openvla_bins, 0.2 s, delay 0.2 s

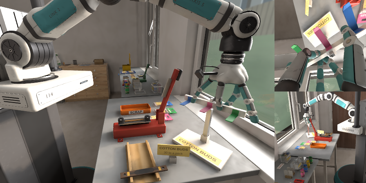R 299 50 451, 2 94 34, 77 -23 59, 8, tips 0 -12 146, 89 -29 145, 7 10 146, -7 9 146, -95 -31 143. Base. Camera 386, -2 -95 -32

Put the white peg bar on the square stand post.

128 130 128 128 128 128 20 128 128 128 128 128 128 128 128 128 128 128 128 128 128 128 128 128 128
